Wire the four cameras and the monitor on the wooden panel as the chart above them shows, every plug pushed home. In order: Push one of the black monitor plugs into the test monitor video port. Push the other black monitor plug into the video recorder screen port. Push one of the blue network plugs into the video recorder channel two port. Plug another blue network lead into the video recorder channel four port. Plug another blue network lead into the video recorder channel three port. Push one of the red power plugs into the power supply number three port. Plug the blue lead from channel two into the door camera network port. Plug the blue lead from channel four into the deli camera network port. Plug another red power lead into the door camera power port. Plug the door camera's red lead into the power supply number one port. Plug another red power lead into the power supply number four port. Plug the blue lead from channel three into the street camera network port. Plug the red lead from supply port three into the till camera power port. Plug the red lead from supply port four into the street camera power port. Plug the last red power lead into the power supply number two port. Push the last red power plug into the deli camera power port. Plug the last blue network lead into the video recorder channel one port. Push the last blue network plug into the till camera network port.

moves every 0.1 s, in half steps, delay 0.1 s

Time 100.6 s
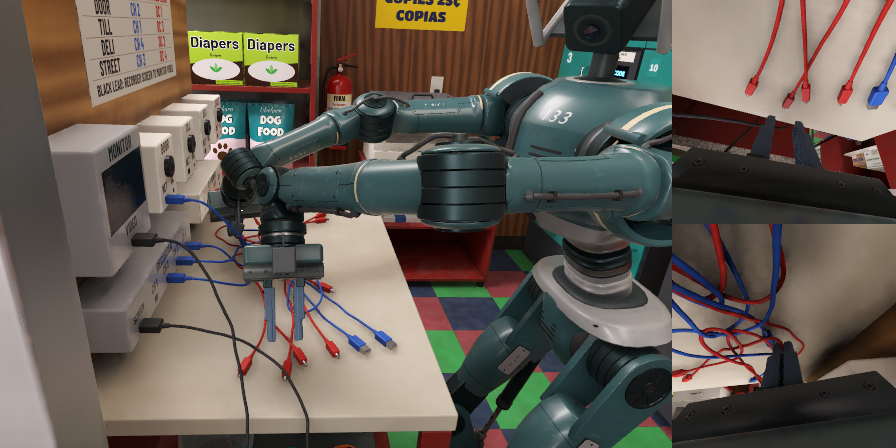C522 R448605488479582553407500464002e522542495 L485600381507582443599500512026e531535361

R514504507
R520500509
R522500510
R522500508
R515500506
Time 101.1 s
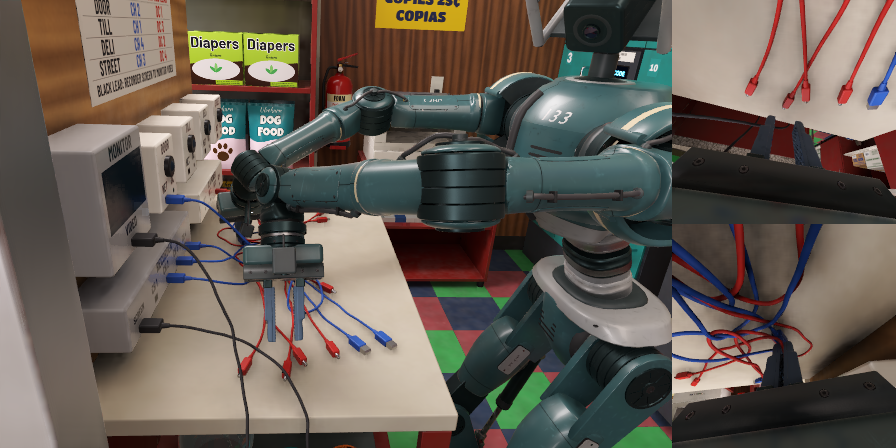C522 R453606490479582553407499464002e522539502 L485600381507582443599500512026e531535361

R505500503501500498515
R496500499
R493502495
R495502497
hold
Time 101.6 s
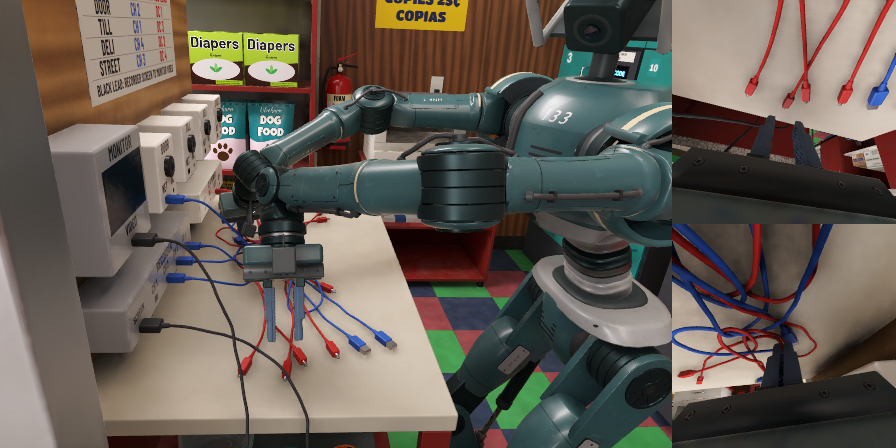C522 R453606490479582553407500464004e522539503 L485600381507582443599500512026e531535361

hold
hold
hold
R500488500500500500507
R500474500
R502460501
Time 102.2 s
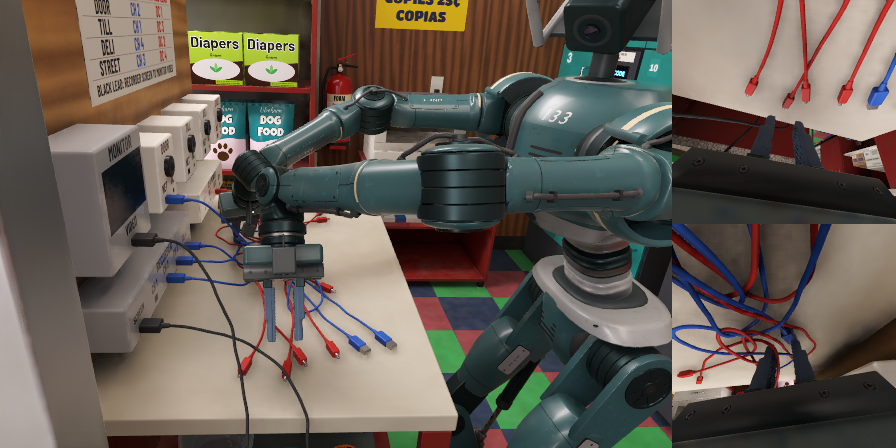C522 R453605490479582553407500464025e522539503 L485600381507582443599500512026e531535361

R502454501500498500500
R493460495500484500500
R484474489500470500500
R479488485500466500500e504480512
R480498484500468500500
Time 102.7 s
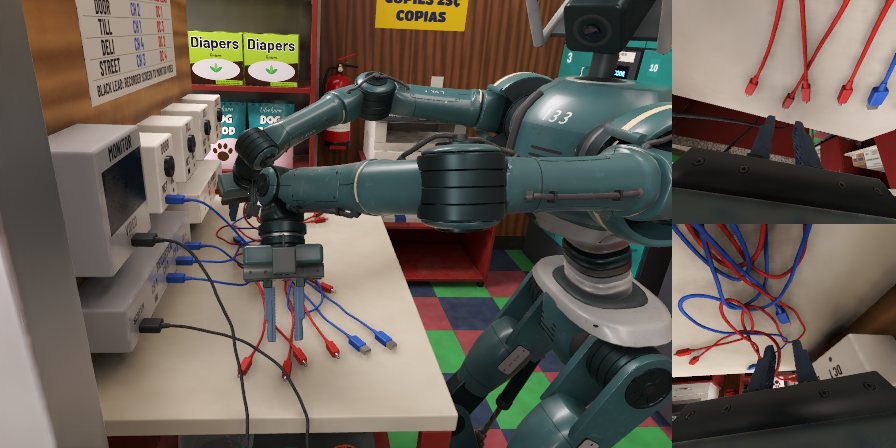C522 R451595489473582551412500453024e523532507 L485600381507582443599500512026e531535361

R490502490500480500500
hold
hold
hold
hold
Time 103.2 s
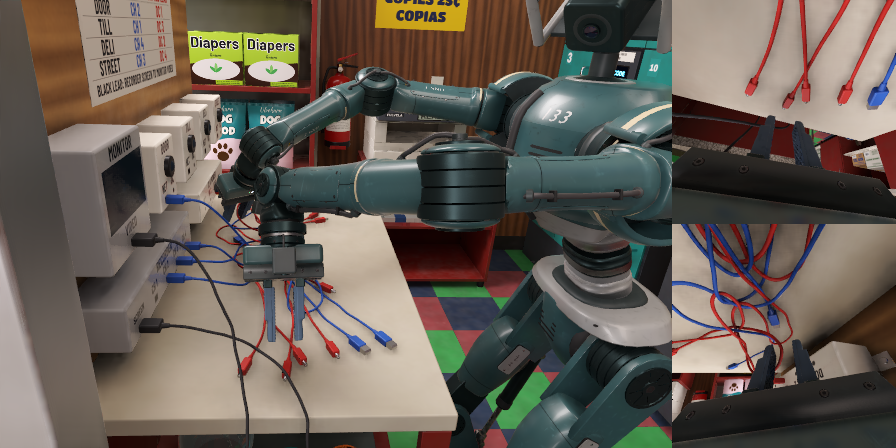C522 R449595487465582546420500440024e523530508 L485600381507582443599500512026e531535361

hold
R491500496 L508510513501480498491e495500518
R481500492500502500500 L518518527501460498500e488500538
R481502489 L519520532498454499500e488500545
R484504489500502500476 L516520533500456500500e488508543
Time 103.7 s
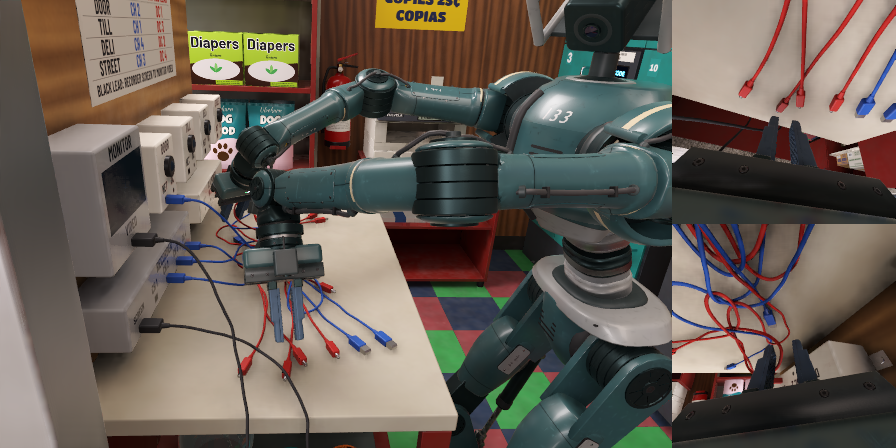C522 R446595486466582546420500441024e522532504 L487602385518582446595500531017e529535367

R487514491 L510518521500474500500e494516523
R492526494 L503518507500492500500e497516508
R497536498 L500514500e499510502
R500538500 L500510500e499504502
R505536503
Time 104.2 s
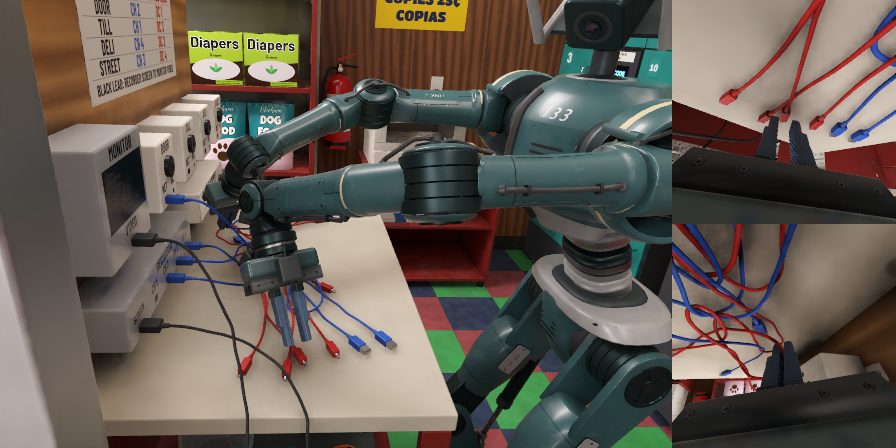C522 R444600484466582546419500441003e522536500 L489607389527582449589500546017e529538371

R510526507
R518516512
R524504519
R525498520
R523500516500502500519
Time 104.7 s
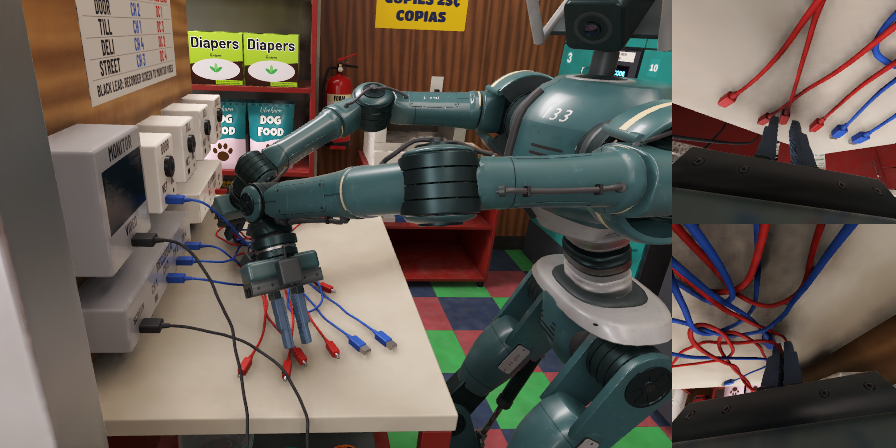C522 R448606487466582546419500441003e522536507 L489607389526582449589500546017e529538371

R513500509
hold
hold
R500502500
R500508500
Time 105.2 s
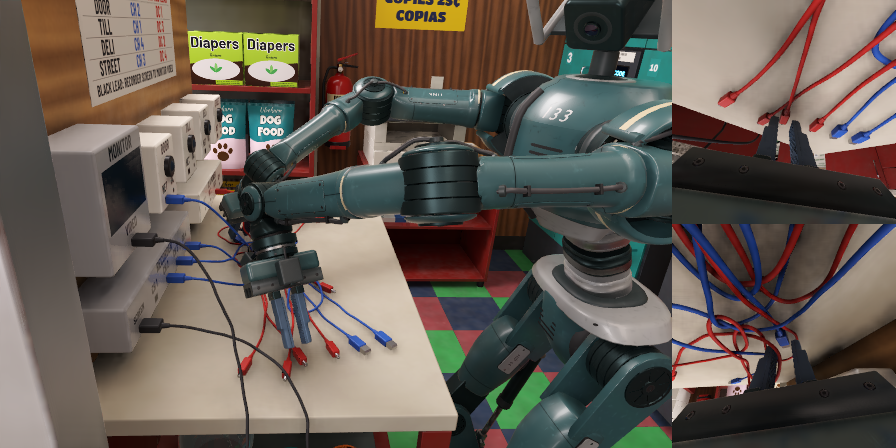C522 R450606489466582547419500442022e523535509 L489607389526582449589500546017e529538371

R500514500
R500514500
R500510500
hold
hold
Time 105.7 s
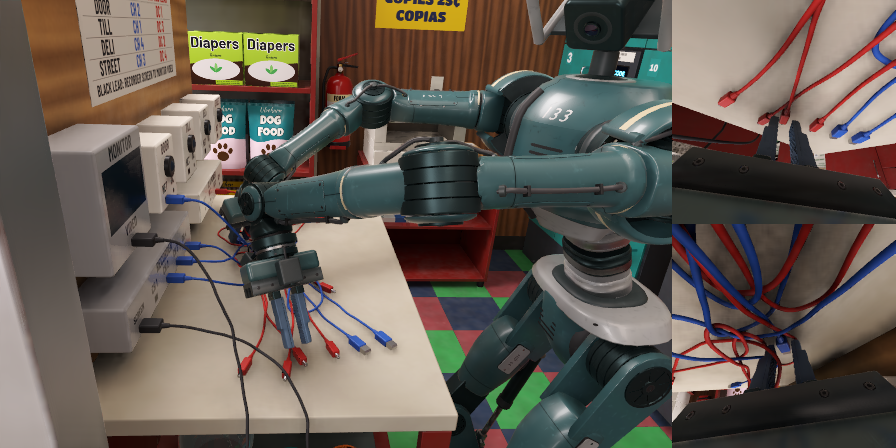C522 R450609489466582547419500442022e523537508 L489607389526582449589500546017e529538371

hold
L500502500
R500500500 L500504500
L500506500
L500506500
L500504500
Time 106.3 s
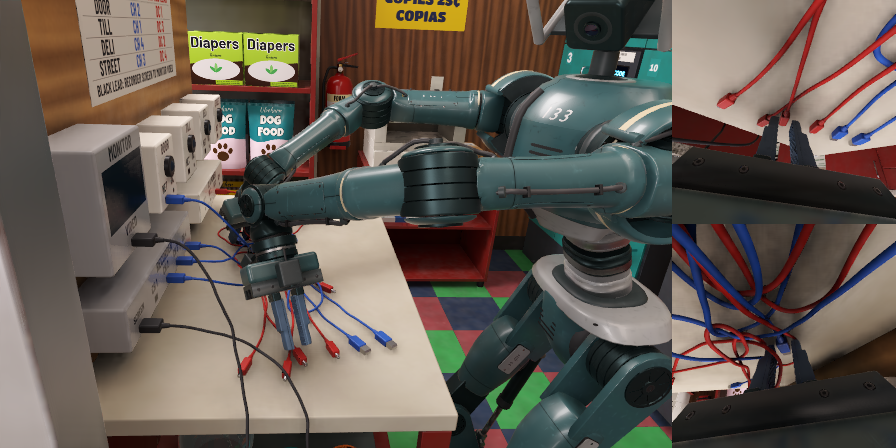C522 R450609489466582547419500442022e523537508 L489608389526582449589500546017e529539371

L500504500
L500506500
L500506500
L500504500
L500504500
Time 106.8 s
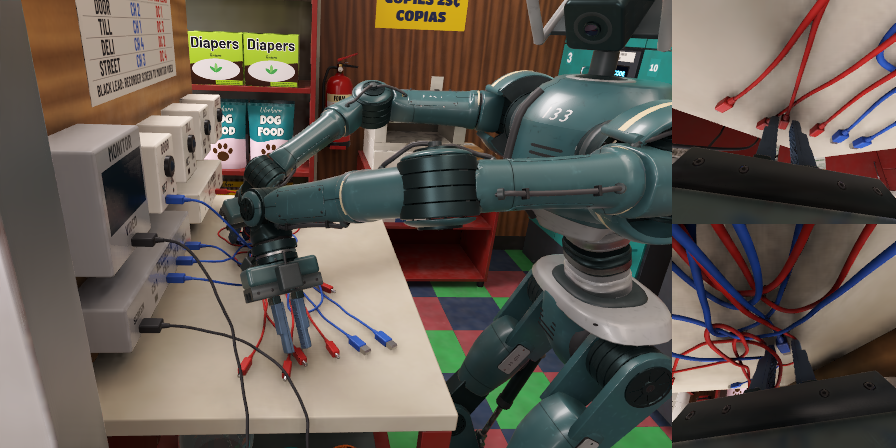C522 R450609489466582547419500442022e523537508 L489610389526582449589500546017e529539371

L500504500
hold
hold
hold
R500500500500500500490 L500500500500500500483
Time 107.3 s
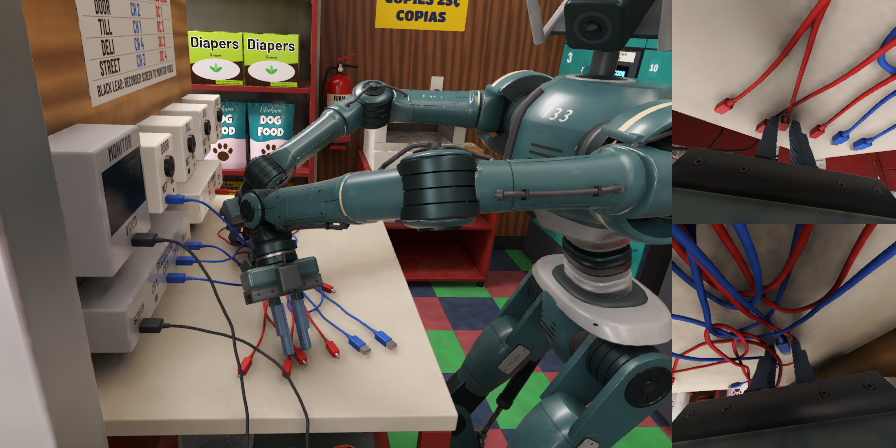C522 R450609489466582547419500442022e523537508 L489610389526582449589500546017e528540371

R500500500500500500490
R500500500500500500491
R500500500500500500493
R500500500500500500493
R500500500500500500493
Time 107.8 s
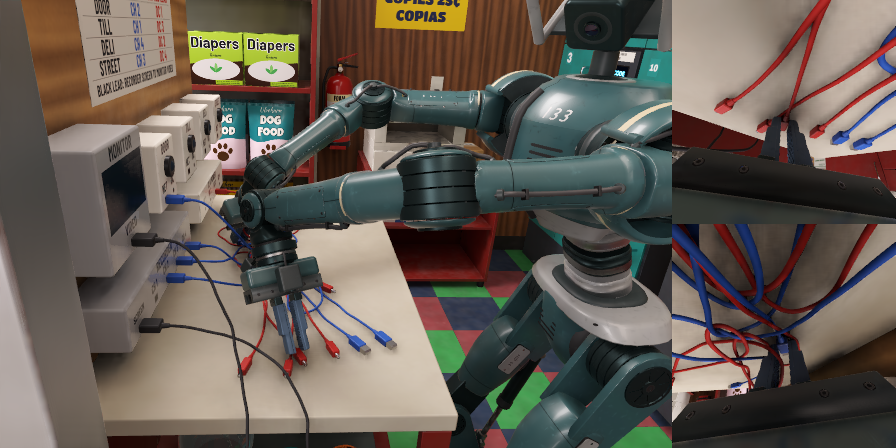C522 R450609489466582547419500442014e523537508 L489610389526582449589500546011e528539371

hold
hold
R500500500500500500510
hold
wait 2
R500496500500500500497
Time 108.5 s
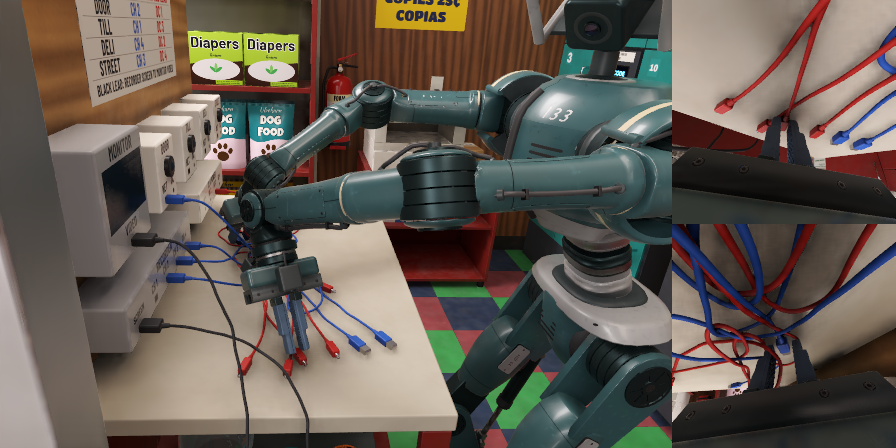C522 R450609489466582547419500442024e523537508 L489610389526582449589500546011e528539371

R500486500
R502472501
R505458503
R508450506
R512444511
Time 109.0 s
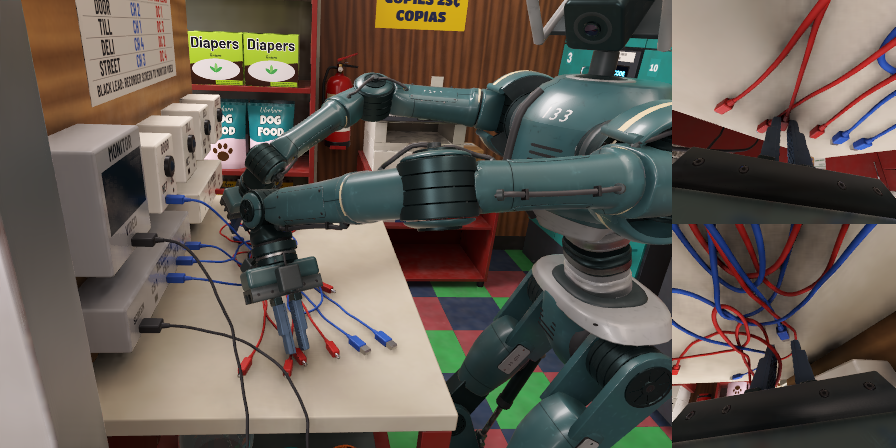C522 R451602490466582546419500441021e523533510 L489610389526582449589500546011e528539371

R510444510500500500503
R505442506
R497448498
R488460489
R481476485
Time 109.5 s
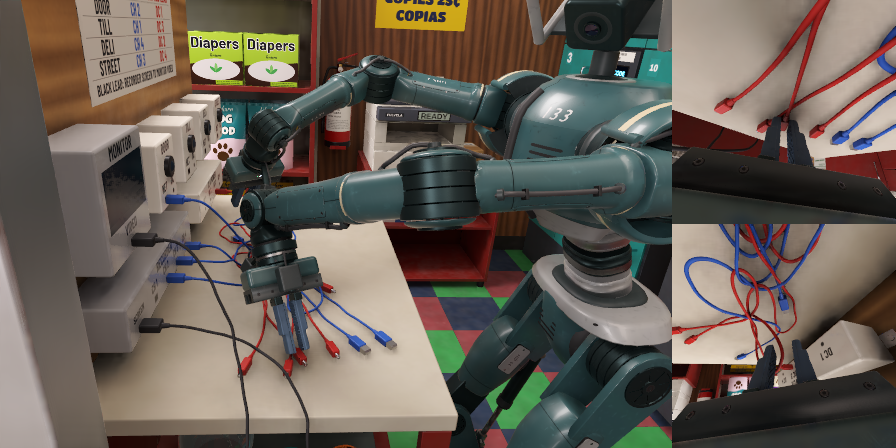C522 R452587491466582546419499441024e525524515 L489610389526582449589500546011e528539371

R480490486
R485498490
hold
hold
hold
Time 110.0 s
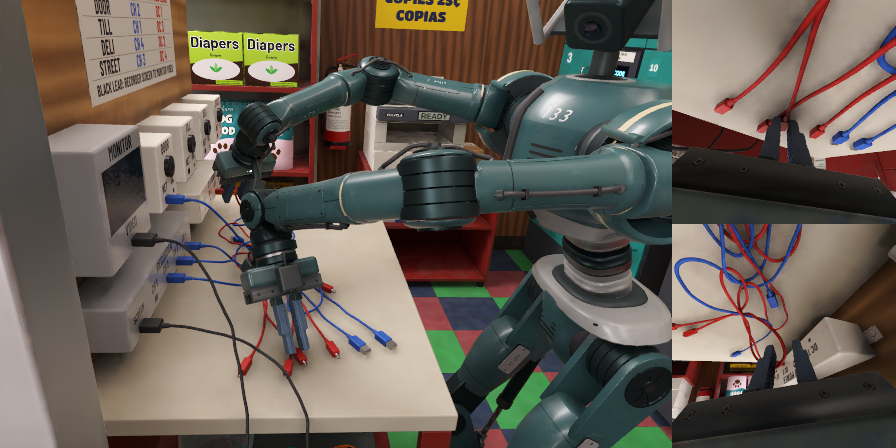C522 R449585488466582546419500442024e524525509 L489610389526582449589500546011e528539371

hold
hold
hold
hold
hold
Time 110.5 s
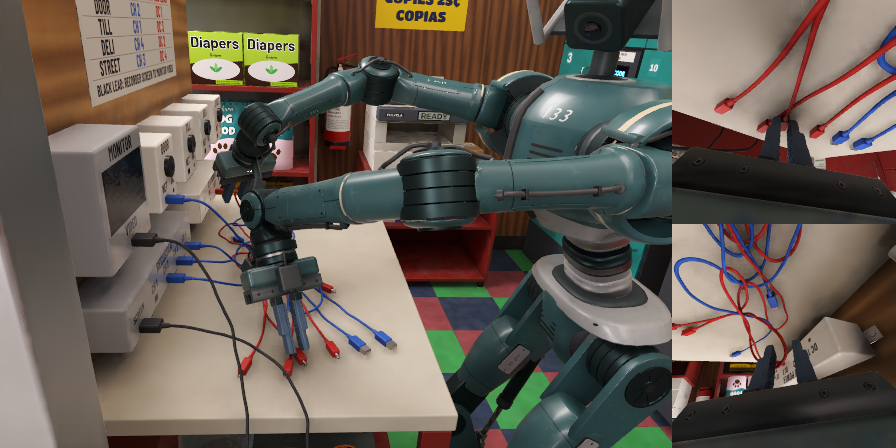C522 R449585488466582546419500441024e524525509 L489610389526582449589500546011e528539371

hold
hold
hold
hold
hold
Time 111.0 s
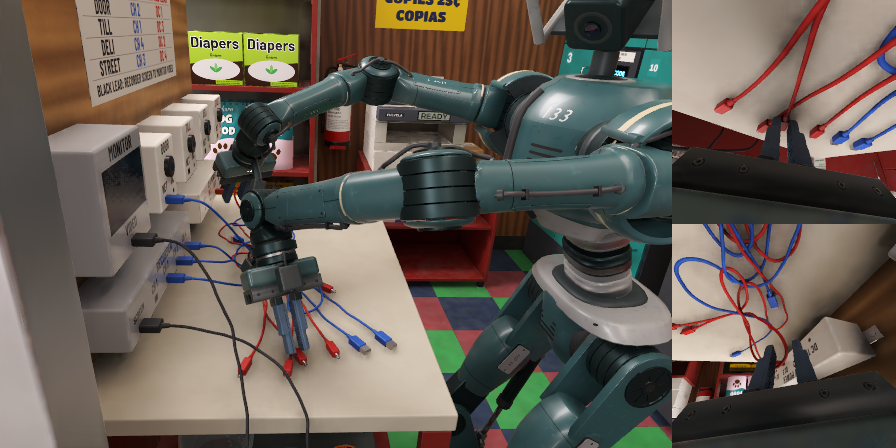C522 R449585488466582546419500442024e524525509 L489610389526582449589500546011e528539371

hold
hold
hold
R504502498493500495500
R509504494488500489500
R517506490480500484500
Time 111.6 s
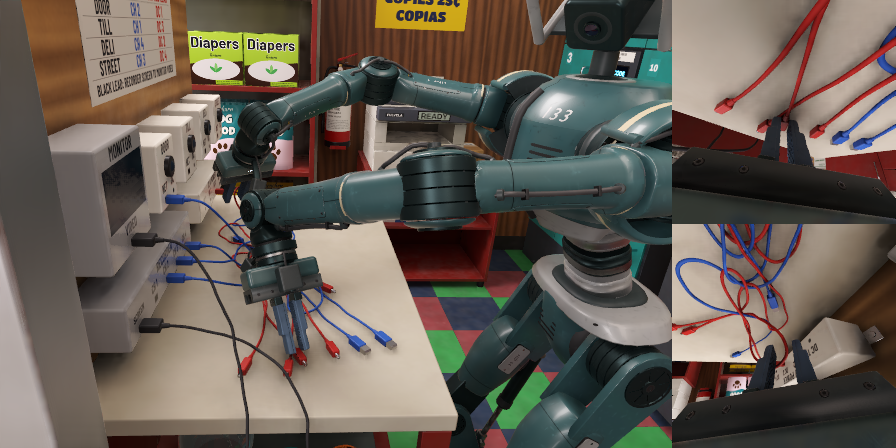C522 R449585488468584544419499442024e524525510 L489610389526582449589500546011e528539371

R523508484470500480500
R520508485469500478500
R517506485471500478500
R515504486473500479500
R512502489476500481500
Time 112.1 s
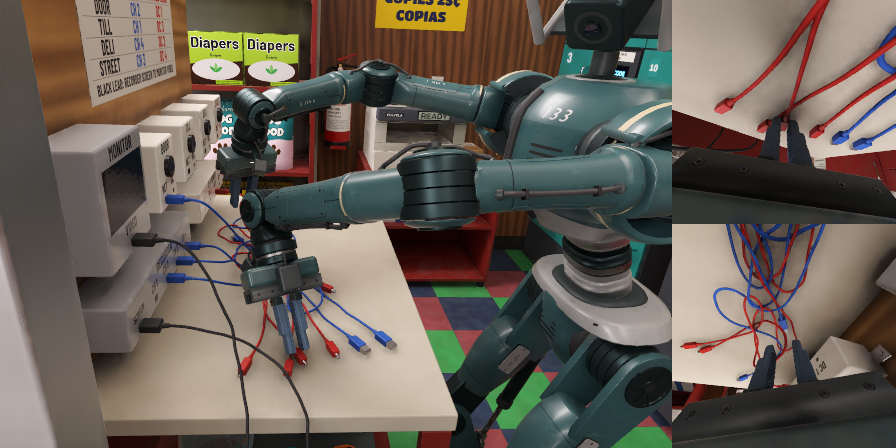C522 R454586484484596522419500441024e524527514 L489610389526582449589500546011e528539371

R509502494480500486500
R506500495487500491500
hold
R501500498498500499500
hold
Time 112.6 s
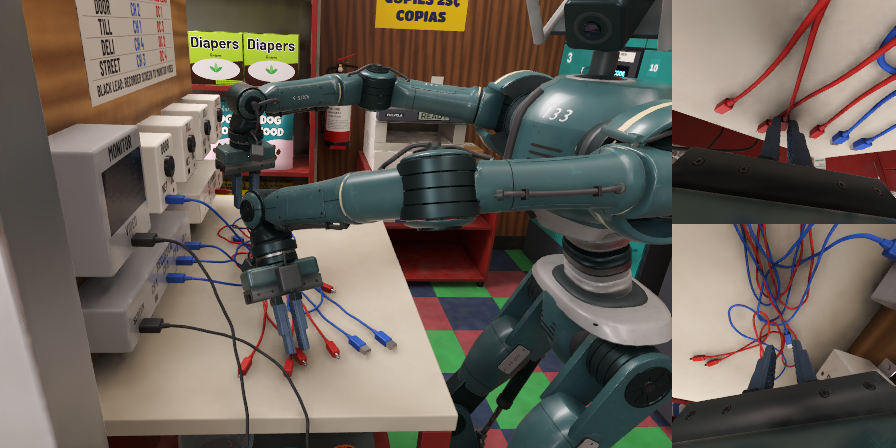C522 R456587482495600507419500441024e524529516 L489610389526582449589500546011e528539371

hold
hold
R496500499505500503476
R488498499512500508500
R481496499518500512500
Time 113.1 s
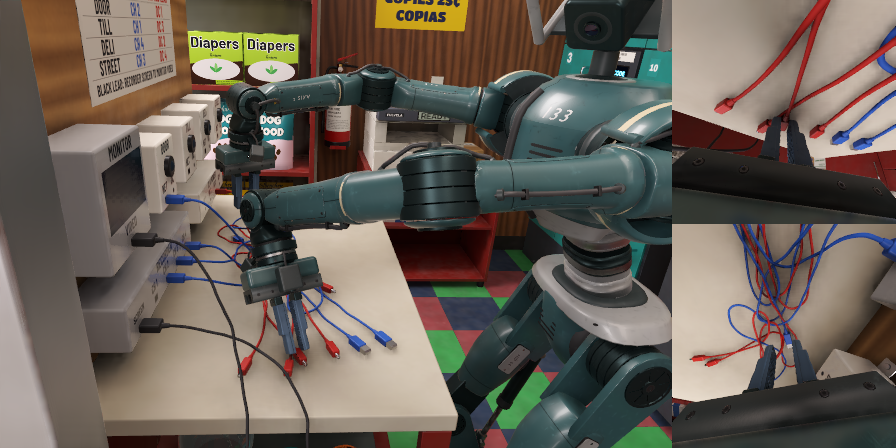C522 R456587482494599508419500441023e524529515 L489610389526582449589500546011e528539371

R476492500523500516500
R476492500524500519500
R476494500524500519500
R478502504525498517500
R480508508525500517500
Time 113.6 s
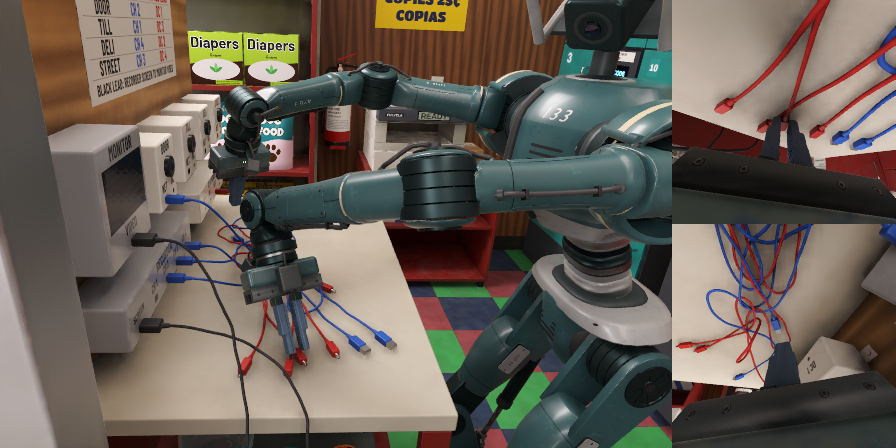C522 R449585482478593530419500441000e523527507 L489610389526582449589500546011e528539371

R482510509522500518500
R484512509520500516500
R488522506515500510500
R491534503508500506500
R493532503
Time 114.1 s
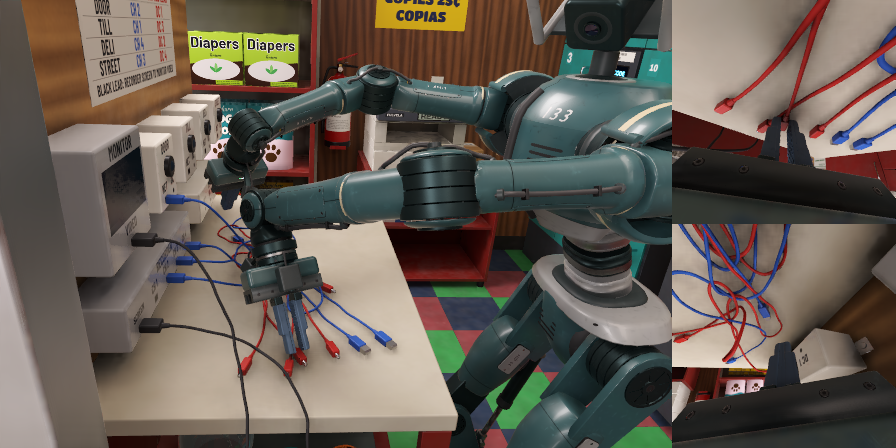C522 R445590484467582546419500441000e523530502 L489610389526582449589500546011e528539371

R496524502
R499512502
R500504500
hold
hold
hold
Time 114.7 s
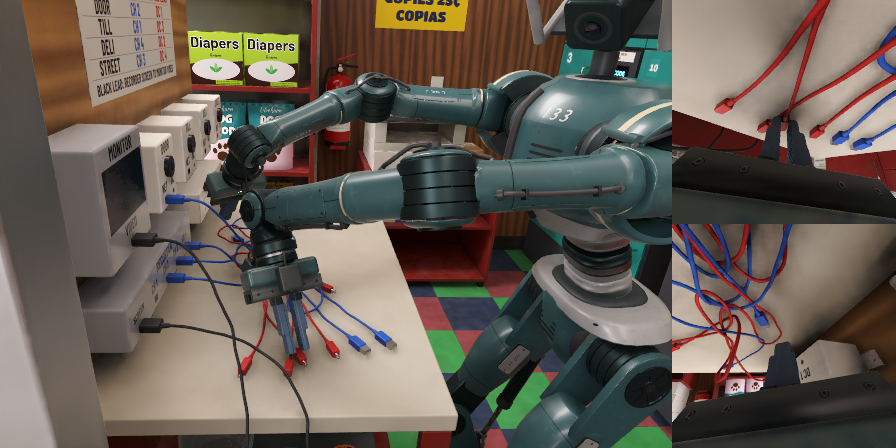C522 R444594485466582547419500442000e522532501 L489610389526582449589500546011e528539371

R500502500
R500504500
R500504500
R498506499
R497518498
R497530498
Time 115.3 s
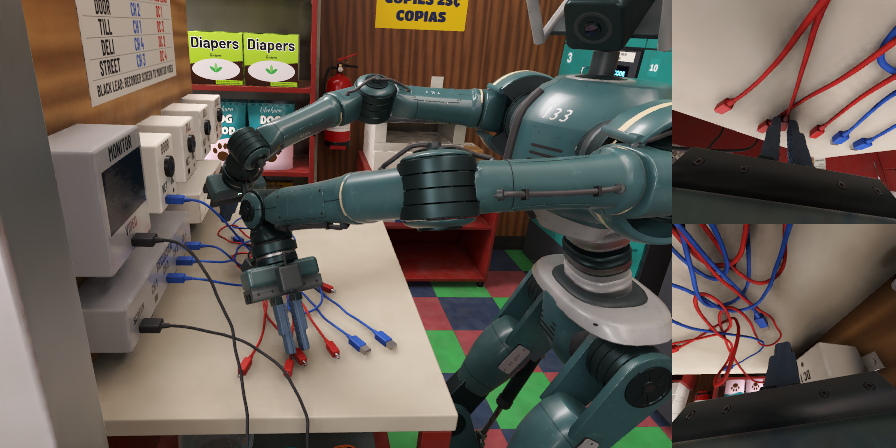C522 R444596484466582547419500442000e522533501 L489610389526582449589500546011e528539371

R498536499
R500536500
R503532502500498500500
R510528507
R520516514
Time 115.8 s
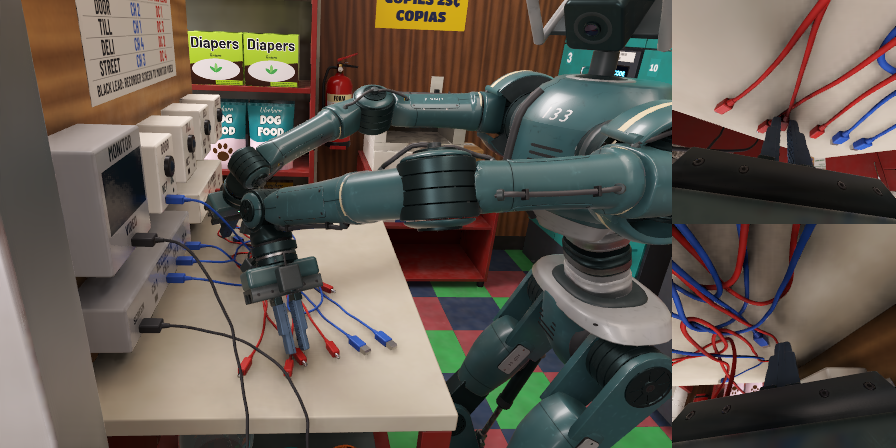C522 R444605485466582547419500441000e522538499 L489610389526582449589500546011e528539371

R525504517
R524498519
R520500516500500500522
R512500511
hold
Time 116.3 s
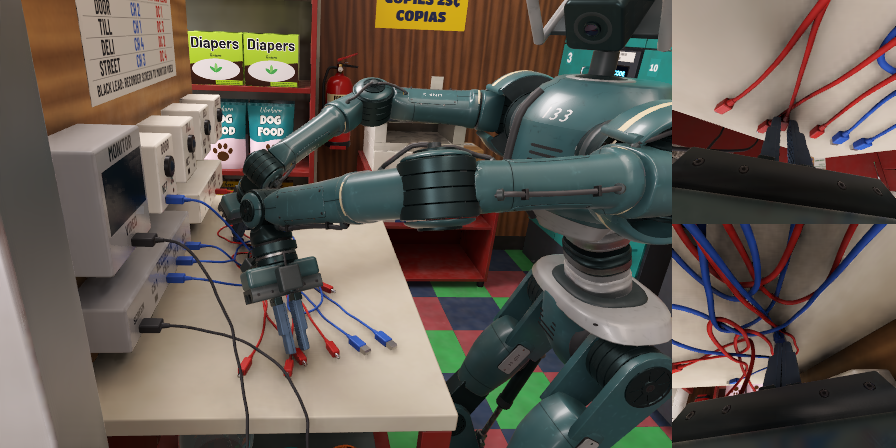C522 R450606489466582546419500441008e523535509 L489610389526582449589500546011e528539371

hold
hold
hold
hold
R500508500
R500514500
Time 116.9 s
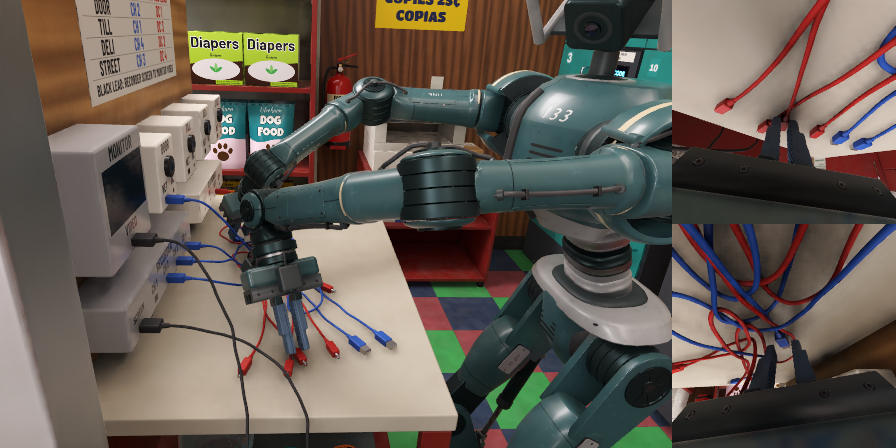C522 R450606489466582546419500441022e523535509 L489610389526582449589500546011e528539371

R500514500
R500510500
hold
hold
R500500500500500500490
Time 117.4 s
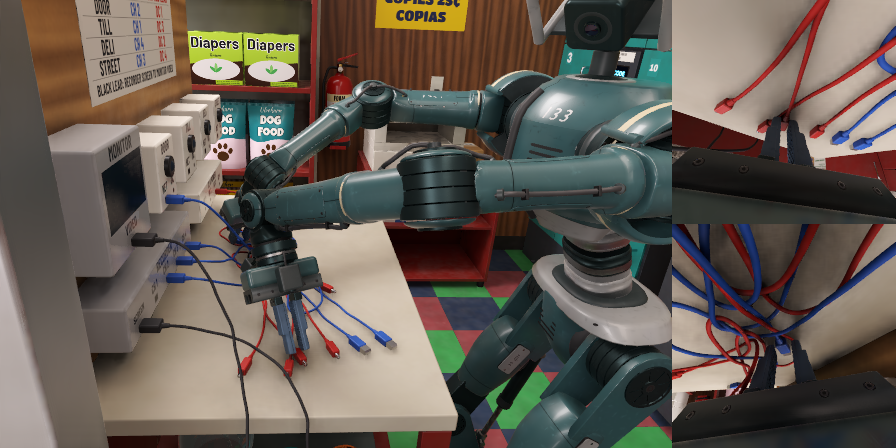C522 R450609489466582546419500441022e523537508 L489610389526582449589500546011e528539371

R500500500500500500490
R500500500500500500492
R500500500500500500493
R500500500500500500493
R500500500500500500493
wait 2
R500498500 L500498500
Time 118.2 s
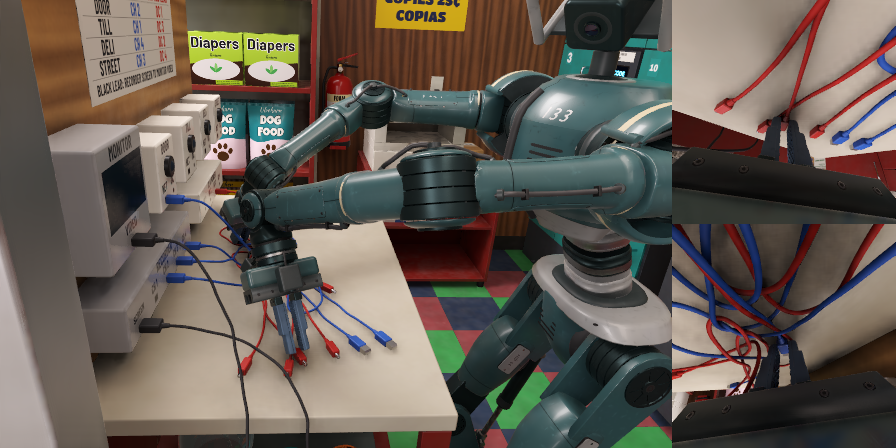C522 R450609489466582546419500441014e523537508 L489610389526582449589500546011e528539371

R500492500 L500492500
R500480500 L498478499500502500500
R498468499 L494462498500508500500
R498458499 L486444495500518500500
R500450500500496500500 L476428493500528500500
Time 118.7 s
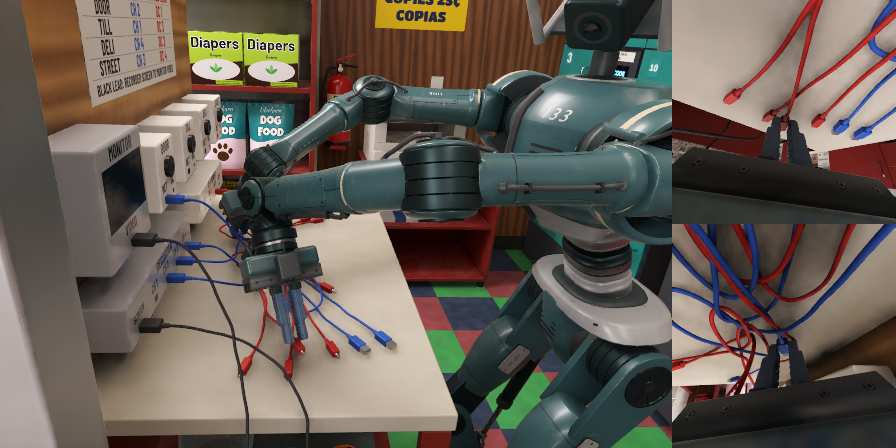C522 R450604489466582546419500441014e523535509 L488604388524582448591500542011e529537370

R500442500500494500500 L465416495500538500500
R499436502500492500500 L458412501500546500500
R497434501501490498500 L455410505500550500500
R499434502499490497500 L454408510499552502500
R497438508498486499500 L453408516499552502500
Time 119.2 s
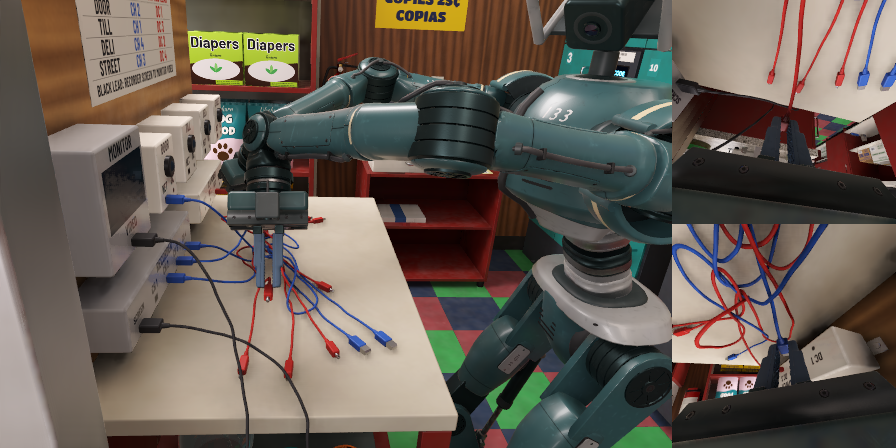C522 R450587489463582544424500435014e524525513 L477580388502582443600499503011e530523370

R497440515500478500500 L454410522500552500500
R497446525500472500500 L455414527502552501500
R497448529500468500500e527466553 L454420532502552501500
R500450529500468500500 L458436537499554502500
R501450527500466500500 L461456543499556502500
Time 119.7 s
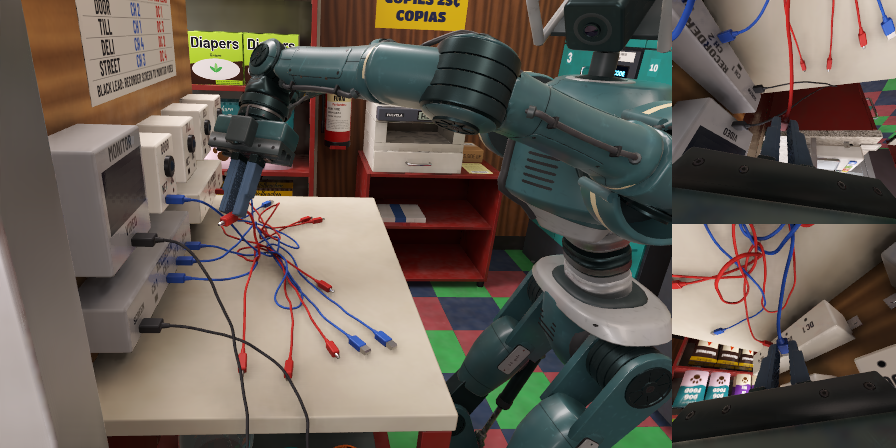C522 R450571495453582533442500419014e529516524 L464556396474582450589500454011e533511372

R501450527500466500500 L464476548500558500500
R502452528500466500500 L468490553502558501500
R501456527500466500500 L473498557502558501500
R497460525500466500500 L477500562502558501500e501500496
R495466525500466500500 L480500564502560501500
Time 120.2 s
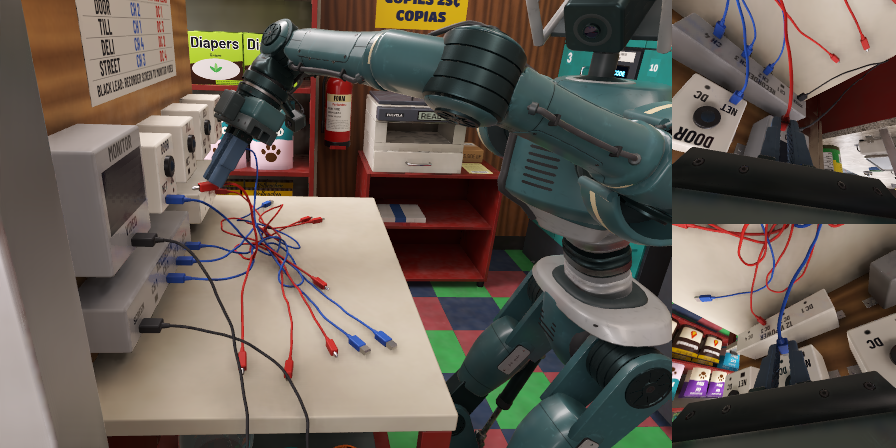C522 R450557503445582515475500403014e539512541 L455552412450582474547500412011e534509372

R492470526499466502500 L482500565500558500500
R490474522499468502500 L483502556500548500500
R492480519500472500500 L485502546502540501500
R496488512500480500500 L491502530502528501500
R498492506500490500500 L495500514500514500500
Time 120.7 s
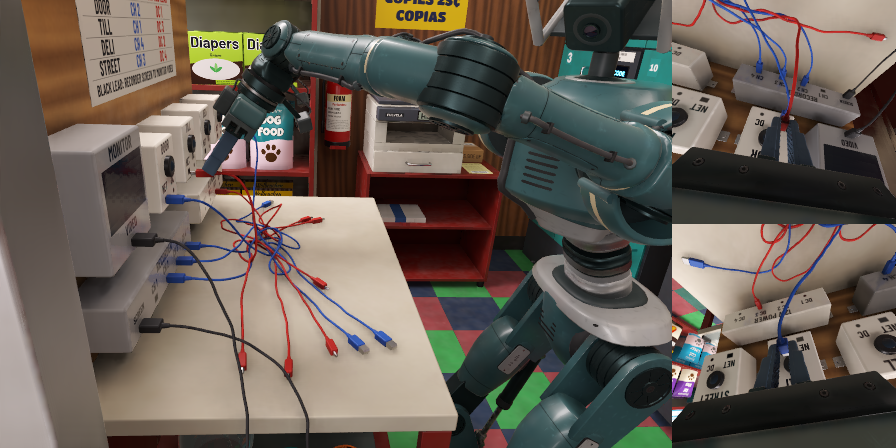C522 R448551508442582500500500400014e543513547 L451552425443582496508500400011e533512372

L498498506500506500500
hold
hold
R500500500500498500500
hold
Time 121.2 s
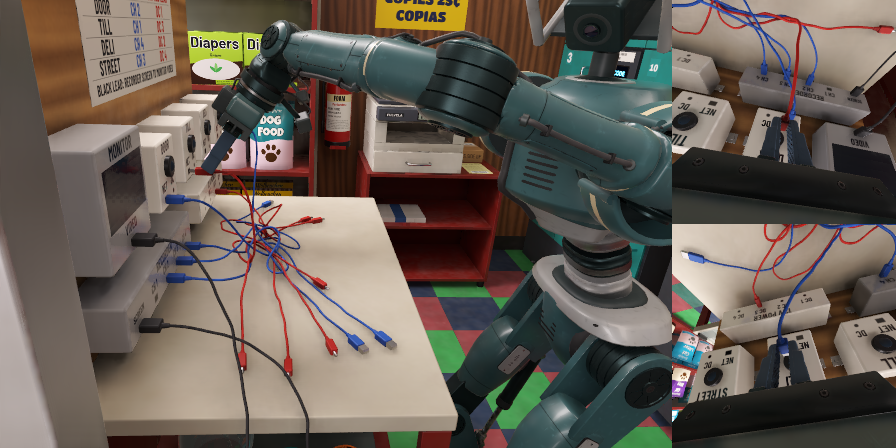C522 R448551508442582498504500400014e544514548 L451552426443582498503500400011e533512372

hold
hold
L500500500
hold
hold
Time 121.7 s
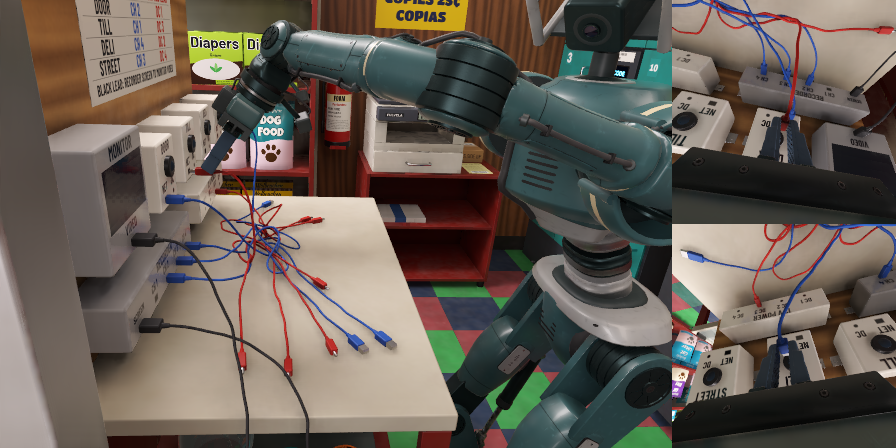C522 R448551508442582498504500400014e544514548 L451552426443582498503500400011e533512372

hold
hold
R496512492 L494512508
R491528482 L489526519499498502500
R485544473500502500500 L481542528
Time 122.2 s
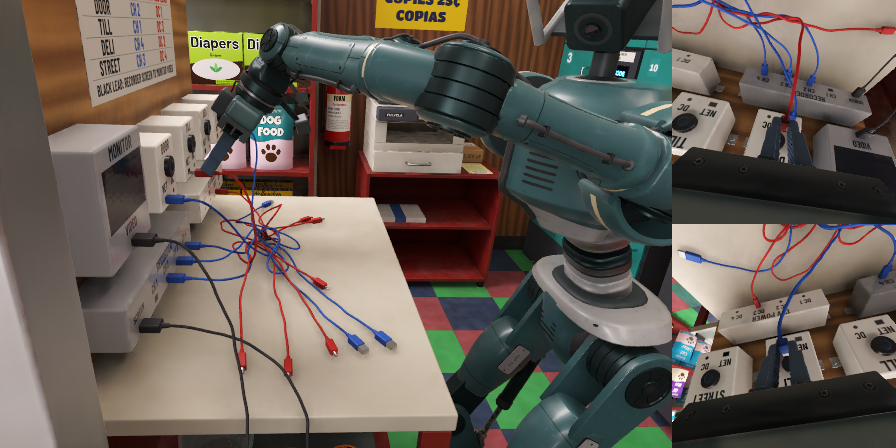C522 R447552507442582498504500400014e543514547 L450554428443582498503500400011e533513373

R481550468 L476546532499498502500
R475538476 L473536522
R470520487 L472516510
R475506495 L474506502
R480500498 L478500500
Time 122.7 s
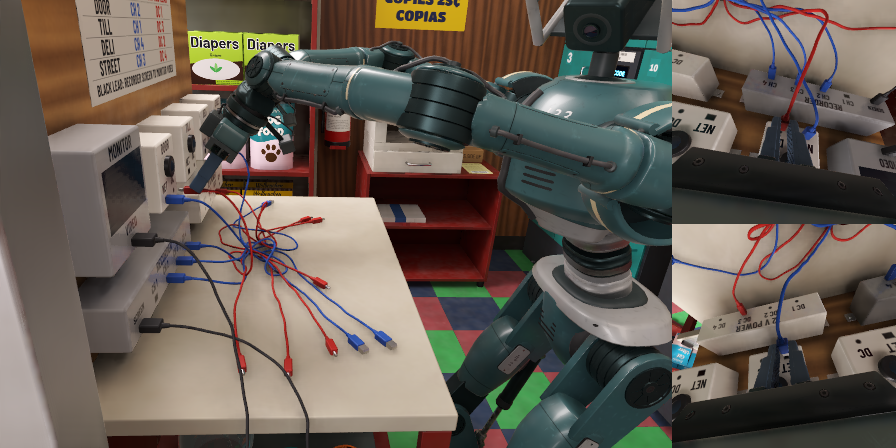C522 R440562501442582498503500400014e537518540 L442563433443582497505499400011e529520384

R486500500 L486500500
R490500500 L488500499
hold
hold
R484502499 L486500500
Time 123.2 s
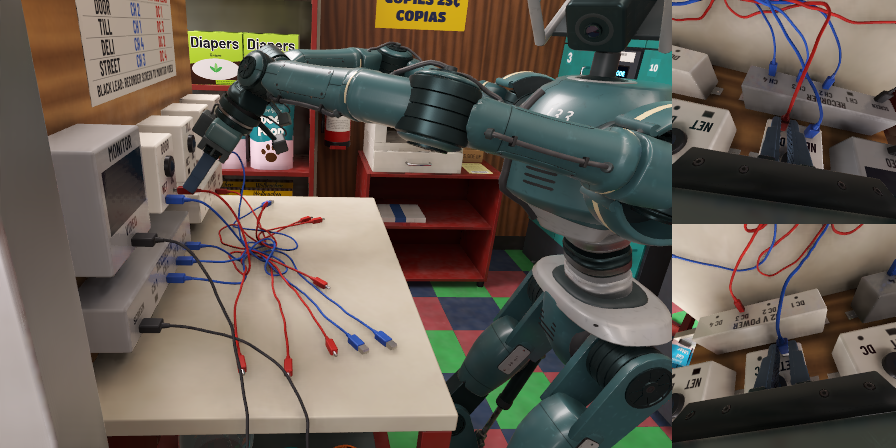C522 R439562501443582498503500400014e535519539 L441563433443582497505499400011e529521387

R477502499 L478500500
R472502498 L474500499
R472502498 L472500498
hold
R476504500 L481504499
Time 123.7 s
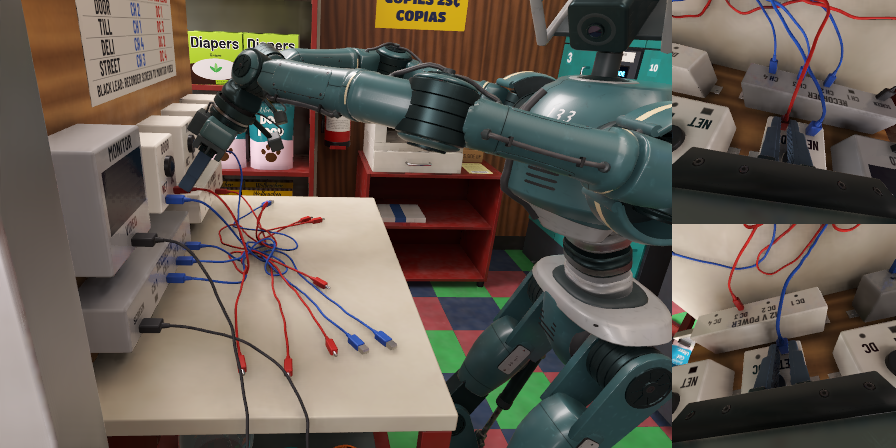C522 R437561501444583499503500400014e534519535 L439562433444583496505499400011e529522391

hold
hold
R491502499 L490502500
R500502500 L498502499
R501502498 L500502500
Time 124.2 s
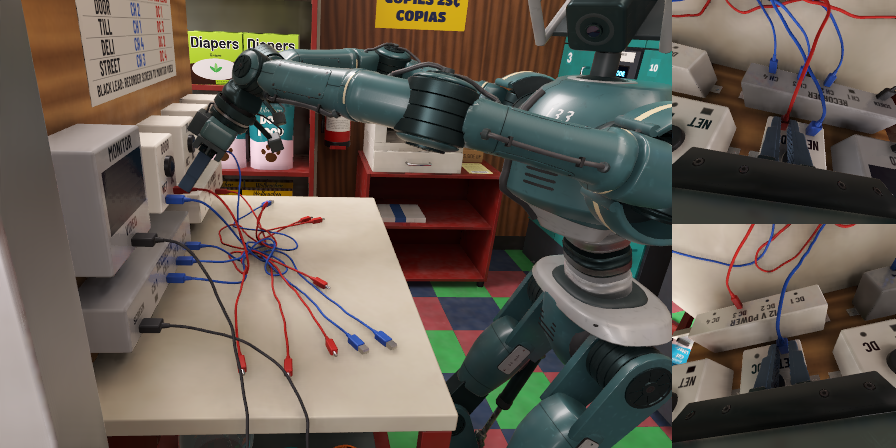C522 R436561501443582498503500400014e534519537 L439562433443582496505499400011e529521388

hold
R500502500
hold
R500502500500500500515 L500502500500500500515
hold
hold
